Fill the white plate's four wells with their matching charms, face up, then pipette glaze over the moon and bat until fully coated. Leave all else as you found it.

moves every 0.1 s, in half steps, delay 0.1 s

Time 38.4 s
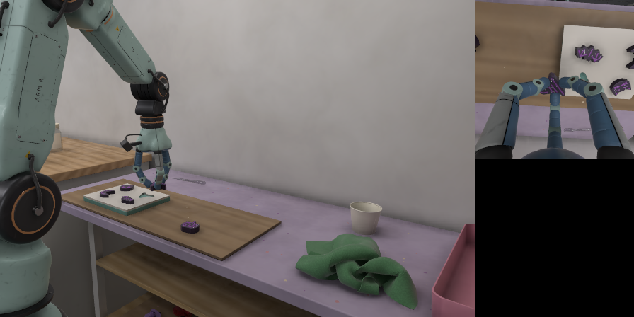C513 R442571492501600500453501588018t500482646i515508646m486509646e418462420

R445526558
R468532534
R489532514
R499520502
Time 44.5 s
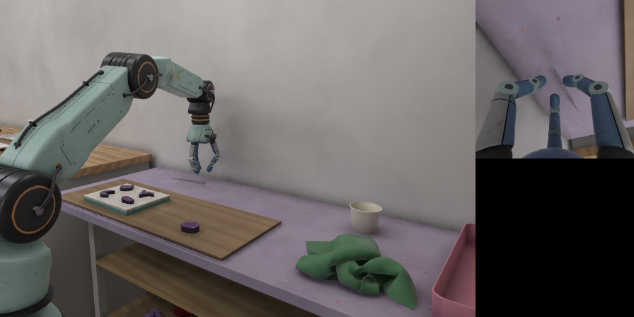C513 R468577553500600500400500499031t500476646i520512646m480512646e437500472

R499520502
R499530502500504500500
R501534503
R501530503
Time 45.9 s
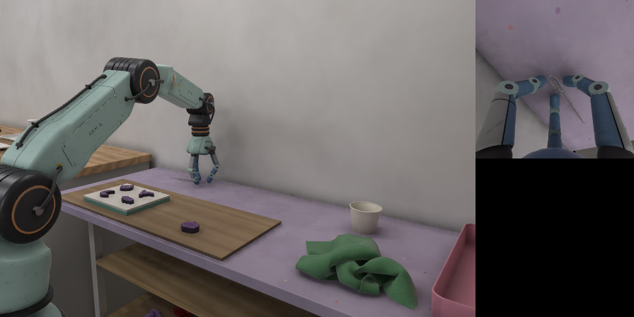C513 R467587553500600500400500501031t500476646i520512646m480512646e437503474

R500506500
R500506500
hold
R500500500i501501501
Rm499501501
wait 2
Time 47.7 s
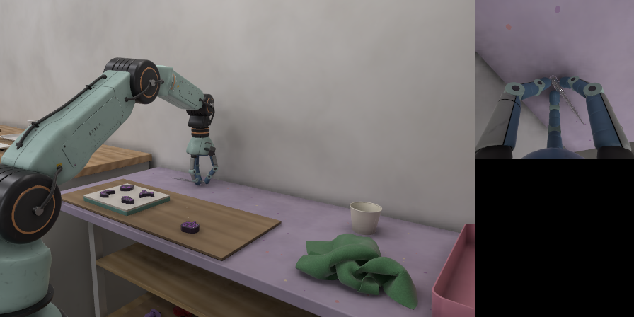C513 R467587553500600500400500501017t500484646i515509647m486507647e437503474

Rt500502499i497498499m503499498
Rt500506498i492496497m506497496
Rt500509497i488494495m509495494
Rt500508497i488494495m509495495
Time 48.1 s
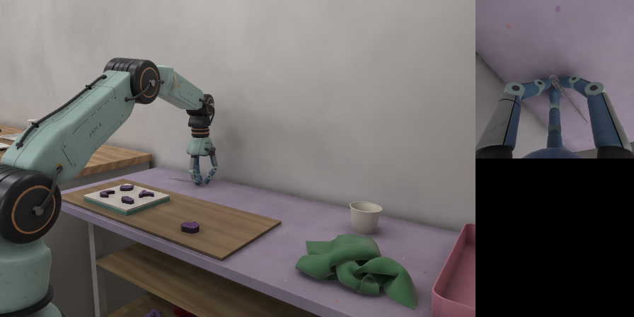C513 R467588553500600500400500501013t500485646i516508646m490505646e437503474

Ri490495495
Ri490495495
hold
Ri490494495m508499496
R500496500t500506497i487493493m510498495
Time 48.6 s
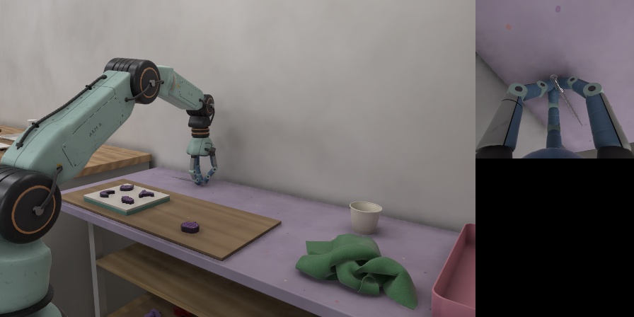C513 R467588553500600500400500501007t500489645i514507646m492502644e437503474

R497482496t500508496i485492491m512497493
R495466491i485491491
R493446488t500508496i484491491m513497493
R490432484
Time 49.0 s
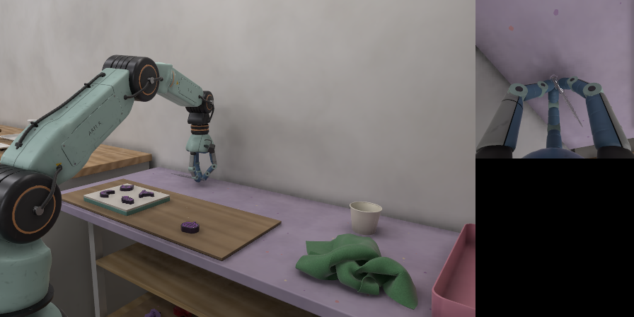C513 R467584553500600500400500501005t500490644i513507645m493501644e437501473

R492426480
R499424475497500496500
R516428468495498491500
R533436460495498487500
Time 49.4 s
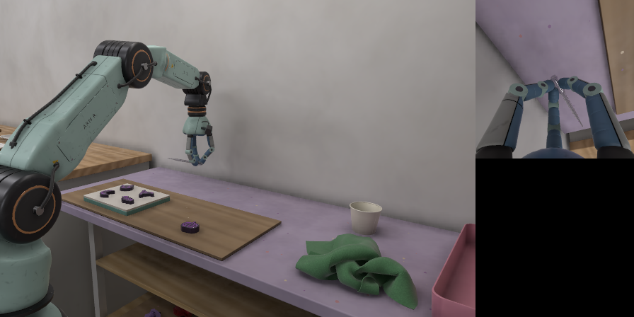C513 R466568548501600500400501501005t500491644i513507645m493502644e434493467

R552450452492496480500
R565462447490494475500
R570470447490494475500m513498494
R573472446489494472500
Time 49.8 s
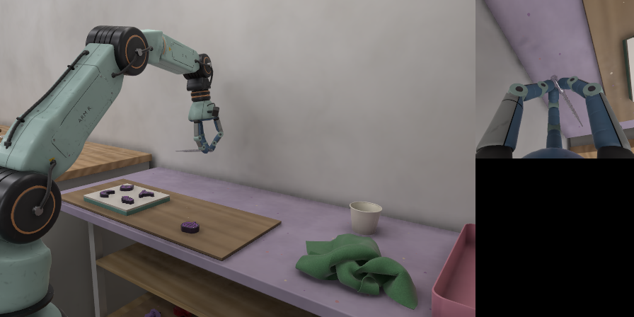C513 R477557538515599495401515498005t500491644i513507645m493502644e434487461

R573472446489496472500
R572474448489496472500
R572474448490494475500
R573476446490494475500
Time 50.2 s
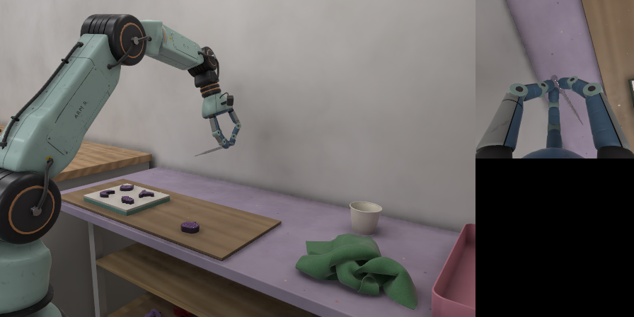C513 R493550526534593489406533492005t500491644i513507646m493502644e434482455

R573480446489496477500
R572484448490496480500
R571486450491498482500i484490490m513499493
R572490448493498483500
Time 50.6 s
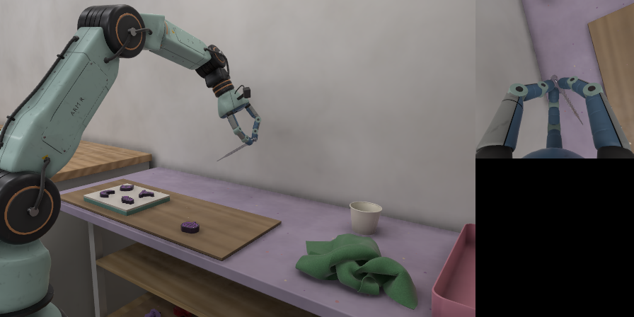C513 R510545514549585484413547485005t500491644i513507646m493502644e436479449

R572492448494496484500
R570494447494498486500
R571494450494498488500
R571498450494498488500
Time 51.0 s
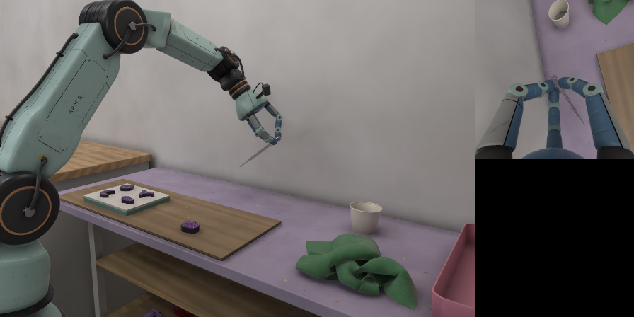C513 R525543503559579481419556481005t500491644i514507646m494502644e438477445

R569496449494498488500
R570496447494498488500
R571498450494498488500
R571498450494498488500
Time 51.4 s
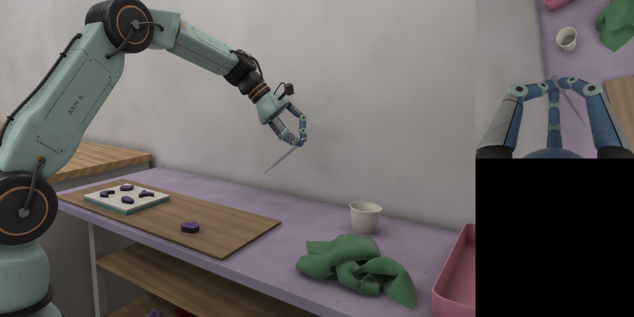C513 R541543492565573479424561478005t500491644i514507646m494502644e442477442

R571496450494498488500
R569494449494498488500
R570496447494498488500
R569498449494498488500
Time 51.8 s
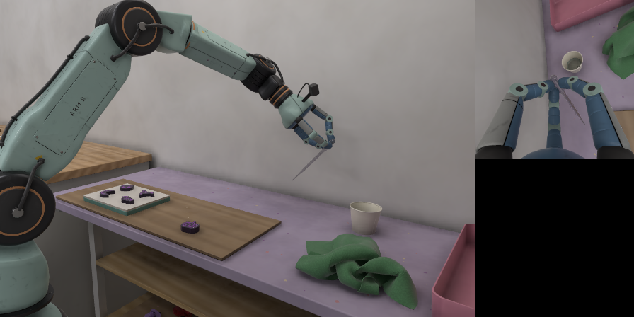C513 R557542480571567477429566474005t500491644i514507646m494502644e447479440

R571496450494500488500i483491490m513500493
R571496450494500488500
R571496450494498488500i484492492m511495493
R569498449494498488500
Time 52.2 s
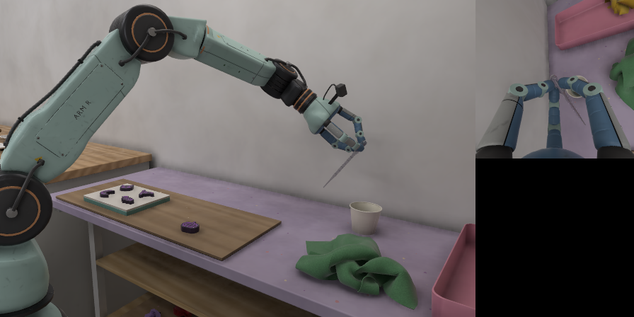C513 R573541469576560475435570471005t500491644i514507646m494502644e454482438

R566496450494498488500
R565498453494498488500
R554496462495498491500
R541498471497500492500
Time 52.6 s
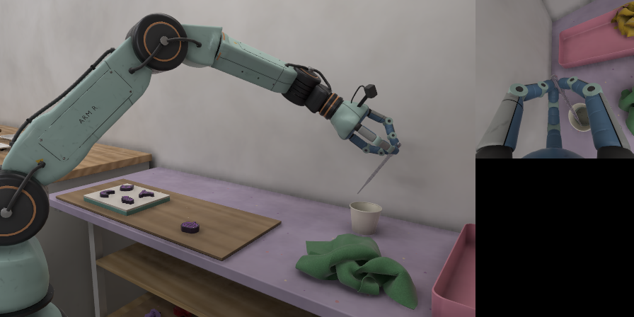C513 R588540458581553474441574467005t500491644i513507646m493501644e461487436

R520498485498500495500
Ri485491491m513497493
hold
hold
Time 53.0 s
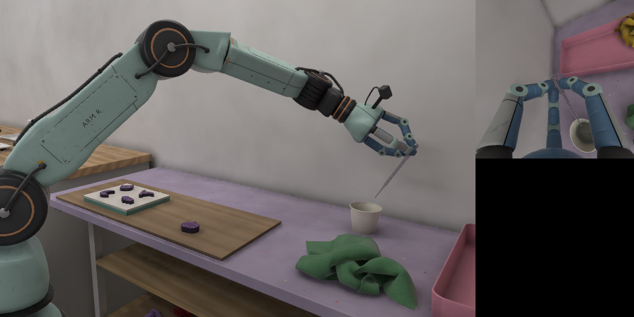C513 R593540454582550473443575466005t500491644i513507646m493501644e464489435

hold
R496512503
R493524505
R491534509
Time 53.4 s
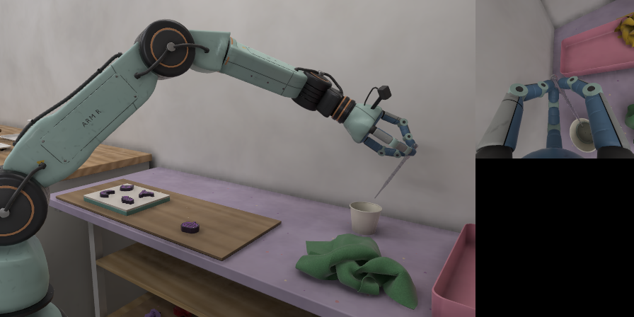C513 R593541454582550473443575466005t500491644i513507646m493501644e464489435

R489542510
R488548512
R486550511i485490491m513497493
R487544509
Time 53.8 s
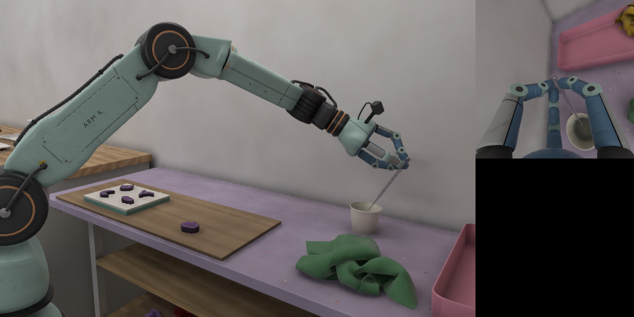C513 R590550456582550473444575466005t500491644i513507646m493501644e464490437

R489536508
R491528505
R492520503
R495510502
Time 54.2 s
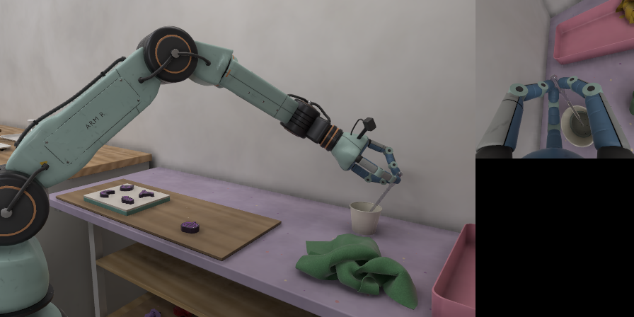C513 R588558458582550473443575466005t500491644i513507646m494502644e464491438

hold
hold
Rt500506497i487492492m511499495
Rt500503498i491493494m507501497
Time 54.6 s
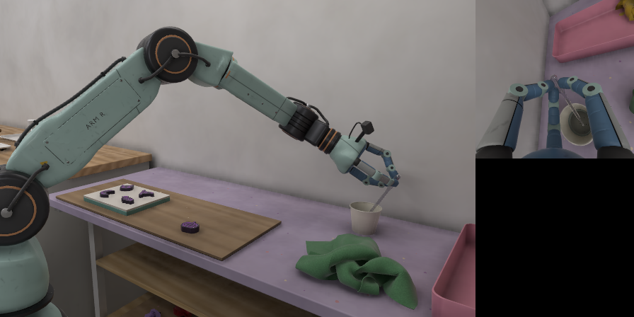C513 R587559458582550473443575466005t500491644i513507646m493502644e464491439

Rt500501499i493495496m505503498
Rt499500500i495496497m503504499
Rt500500501i495499498m501501500
Rt500499501i496499499m500501501
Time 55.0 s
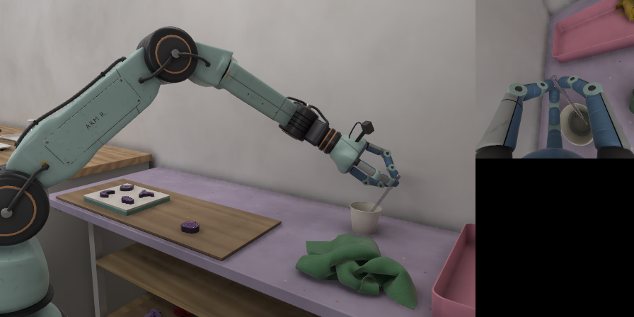C513 R587559458582550473443575466007t500489645i515507646m493503644e464491439

Rt500499501i496499499m500501501
Rt500498500i497499499m500502500
Rm500502500
Rt500499500
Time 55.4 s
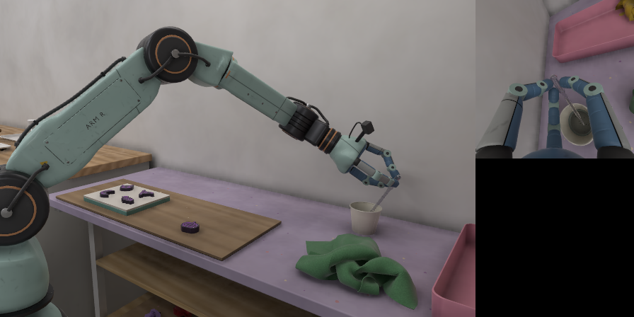C513 R587559458582550473443575466010t500488645i515509647m492503645e464491439

Ri498498499m500502501
Rt500499501
hold
hold
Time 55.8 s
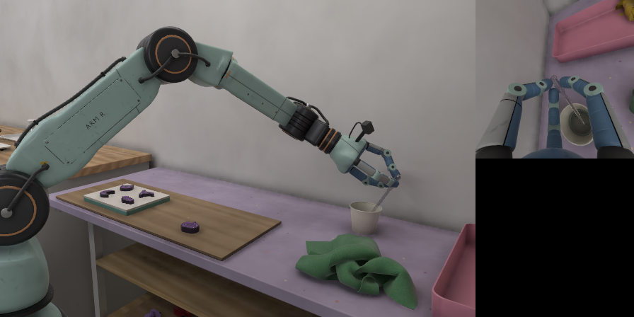C513 R587559458582550473443575466011t500487646i516508647m491503646e464491439

Ri497499499m500502500
hold
hold
Ri498499499
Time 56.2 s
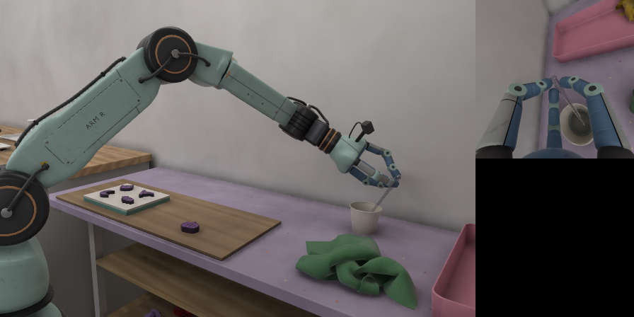C513 R587559458582550473443575466012t500486646i515509647m490504646e464491439

hold
hold
R505486498
R512468497
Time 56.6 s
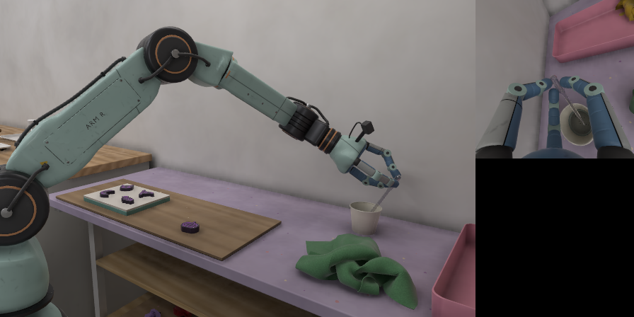C513 R587559458582550473443575466013t500486646i516509647m490504646e464491439

R519452498
R523440498
R524436496
R520434496
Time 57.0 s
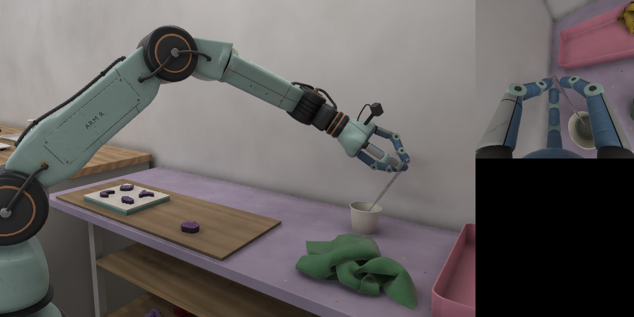C513 R592547458582550473443575466013t500486646i516509647m490504646e465491438

R494438504
R459448511498500499500i498498499
R423470521
R398492526498502499500
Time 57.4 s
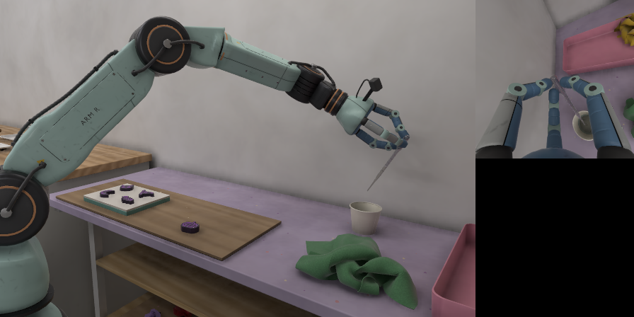C513 R587535459583550473444575465013t500486646i516509647m490504646e461487436

R389504528497502501500
R389506528
R387506528497502501500i497499499
R388506526
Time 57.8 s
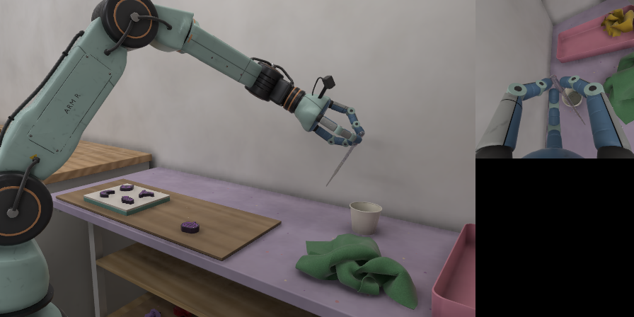C513 R563535465583549472444575464013t500486646i516509647m490504646e446476435

R389506527
R387506528499504502500
R387506528498504504500
R389506528496502503500
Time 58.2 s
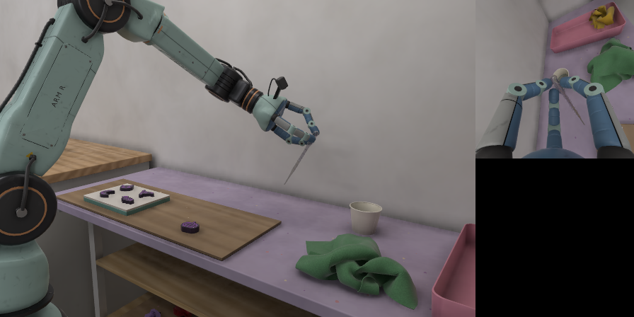C513 R539536471582548470443574464013t500486646i516509647m490504646e434469432

R389506528i498498499
R387506528499502502500
R386506529499504502500
R388506530
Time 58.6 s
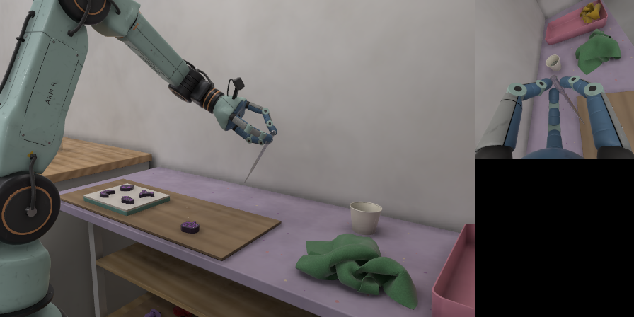C513 R514537477582548469443573463013t500486646i516509647m490504646e425466429

R389508528496502503500
R389506528
R389506528499504502500
R389506528499504502500
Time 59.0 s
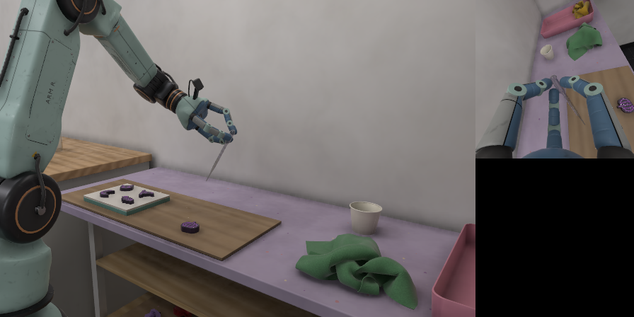C513 R490538483582548468443573462013t500486646i516509647m490504646e421465429

R386506529
R389508528497502501500
R396510527
R400514527497504501500
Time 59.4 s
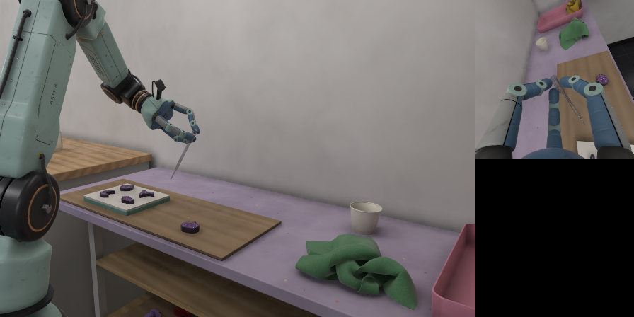C513 R466539489581547466442572462013t500486646i516509647m490504646e417466433

R406516525
R414518523497502501500
R417520520
R422522520499502502500
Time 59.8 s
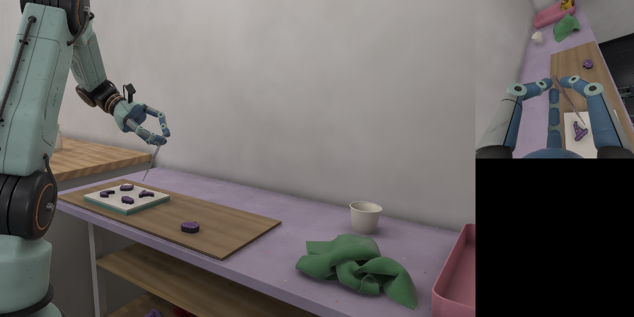C513 R446542494581547465442572461013t500486646i516509647m490504646e413468441

R429524519499502502500
R436524518497502501500
R447520514
R462514510
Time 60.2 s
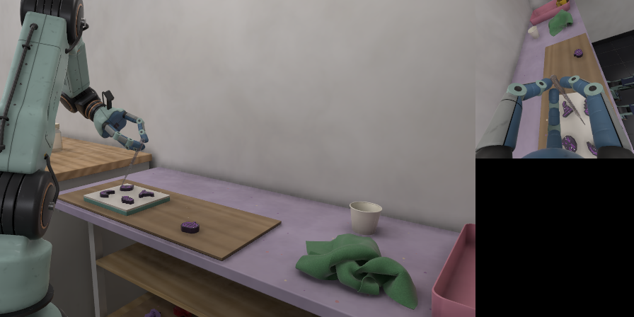C513 R431546498580547463441571461013t500486646i516509647m490504646e407472449

R480508504
R495502502
hold
hold
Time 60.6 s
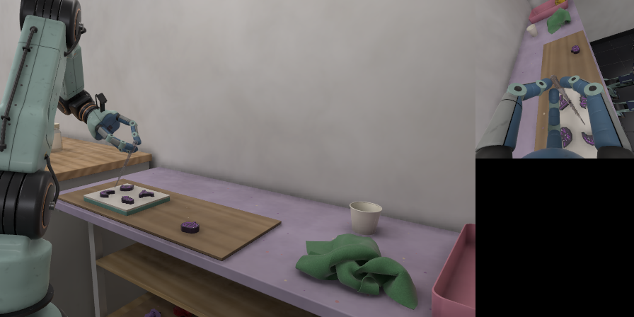C513 R427548499580547463441571461013t500486646i516509647m490504646e404474452

hold
R487502494
R477506489
R471508486
R475506488499500502500
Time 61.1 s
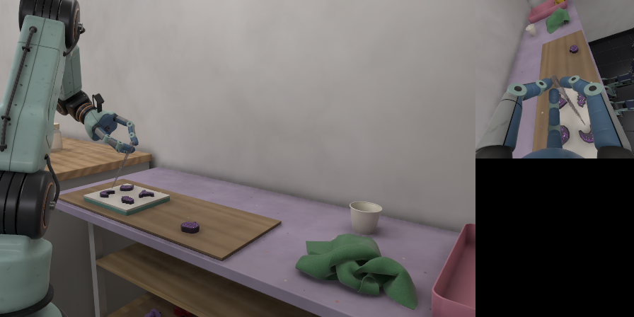C513 R425548498580547463441571461013t500486646i516509647m490504646e404474451

R484504492
hold
hold
hold
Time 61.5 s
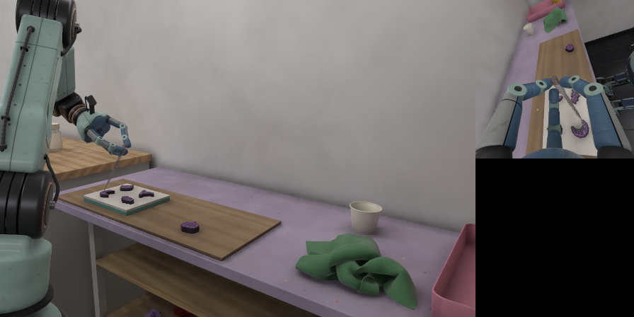C513 R421549496580547463441570461013t500486646i516509647m490504646e402473451

R499500502t500501499i496498498m502501499
hold
hold
hold
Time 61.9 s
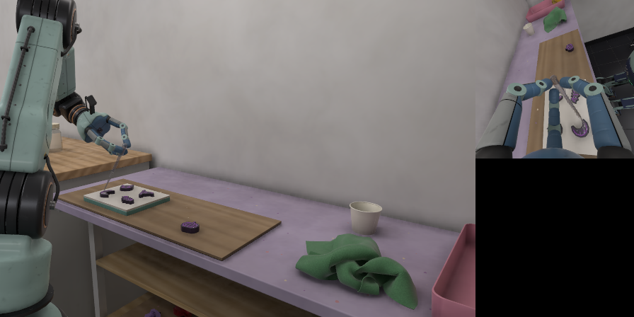C513 R421549496580547463440570461012t500487646i515509647m490504645e402474451

hold
hold
hold
R495498506
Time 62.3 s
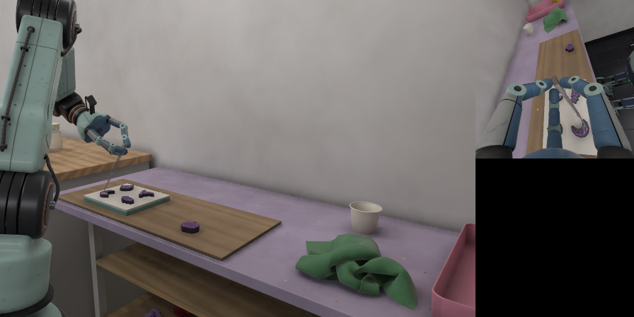C513 R421549496580547463440570461012t500487646i515509647m490504645e402474451

R490498511
R490498511
R494498508
hold
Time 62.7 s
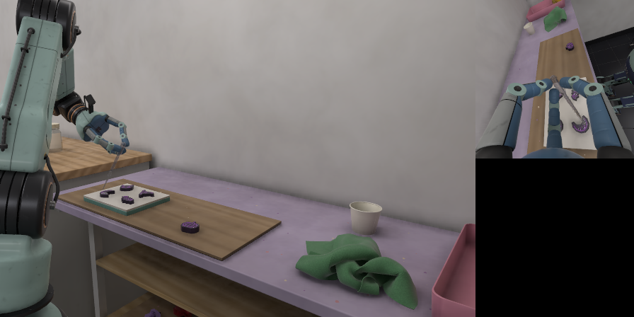C513 R419549498580547463440570461012t500487646i515509647m490504645e401474453

hold
hold
Ri496497498m502500499
R500500500501500498500t500502499m503500499
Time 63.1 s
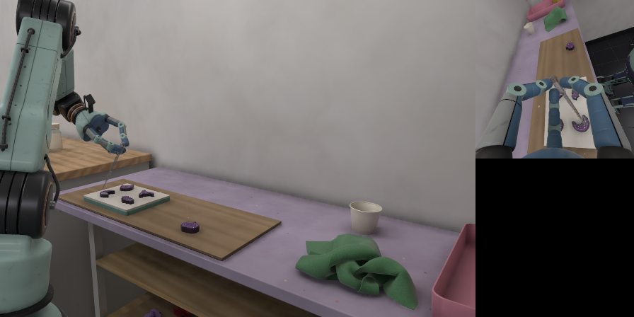C513 R419549498580547463440570461012t500487646i515509647m490504645e401475453

hold
Rt500501500
Rt500501500
hold
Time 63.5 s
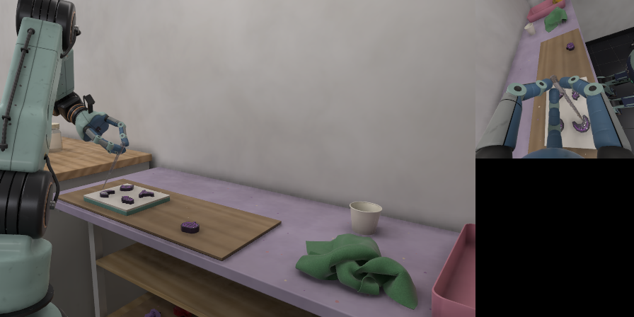C513 R419549498580547463441571461011t500487646i515509646m491504645e401475453

hold
R497500505
R497500512
R498500514
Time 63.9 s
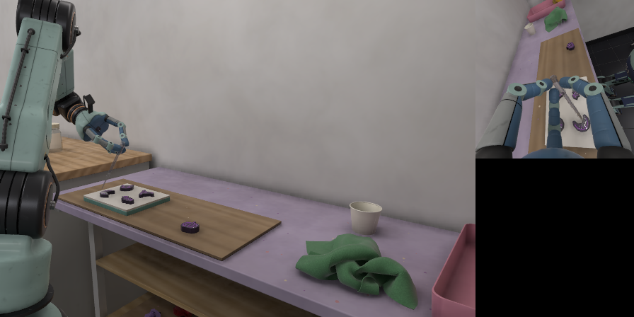C513 R419549499580547463441571461011t500487646i515509646m491504645e401475453

R499500511
hold
hold
hold
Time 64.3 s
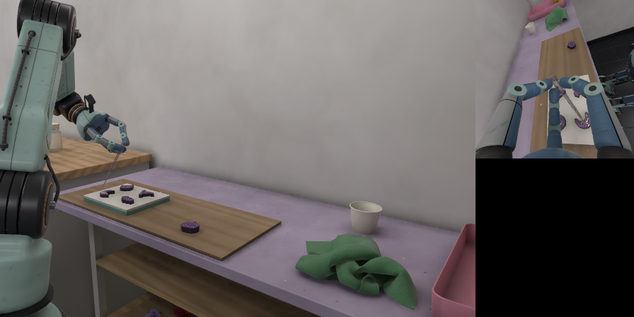C513 R419549501580547463441571461011t500487646i515509646m491504645e400476455

R500502500t500502499i494497498m503499499
R503504499m504499499
hold
Rt500502499
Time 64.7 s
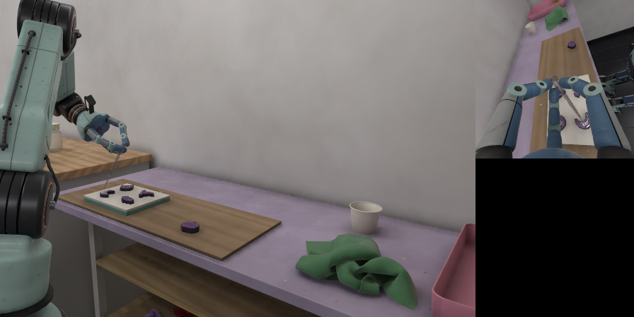C513 R419549501580547463441571461010t500488646i514508647m491504645e400476455

R500500500501502503500
hold
R500500500500500500500
hold
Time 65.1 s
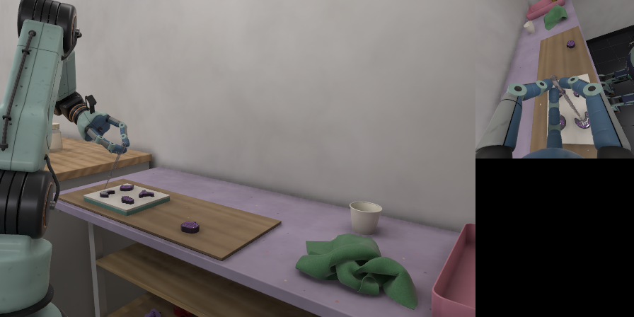C513 R419549501579548463440570462010t500488645i514508647m491503645e401476455

hold
R502498505
R504496511
R504498511
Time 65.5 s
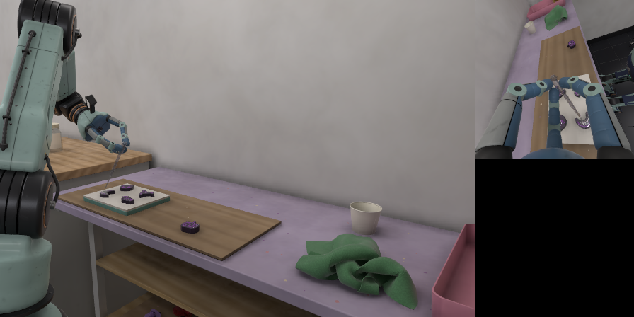C513 R419549501580547463440570462010t500488645i514508647m491503645e401476455

R502500505
R501500503
hold
hold
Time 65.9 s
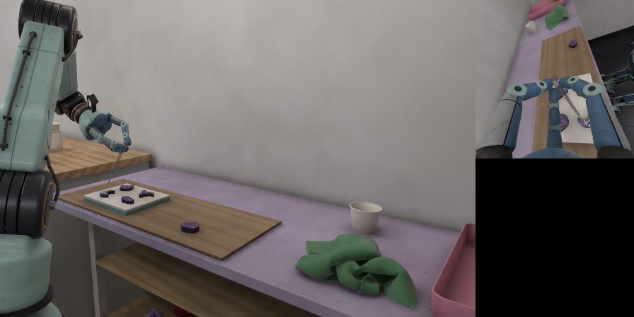C513 R420549503580547463440570462010t500488645i514508647m491503645e401476456

hold
Rt500504499i492495496m506498497
Rt500505498i491495495m507498496
Ri490495495m507498496
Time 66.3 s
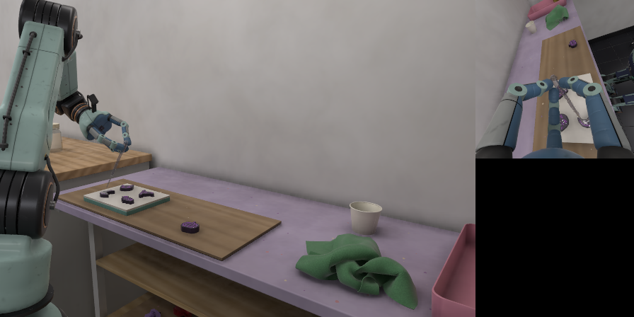C513 R420549503580547463440570462008t500489645i514508646m492503645e401476456

Rt500504498
hold
hold
hold
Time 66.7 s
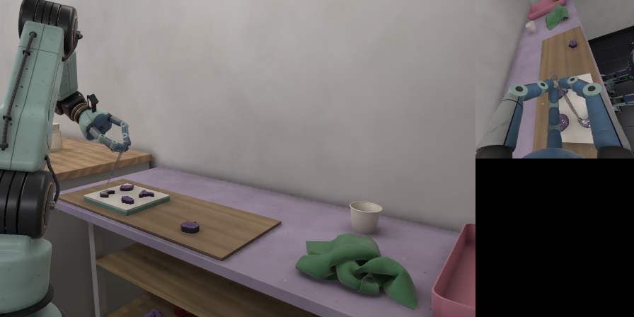C513 R420549503580547463440570462007t500490645i514508646m492502644e401476456

R507500499
R514500498
R514500498
R510500498
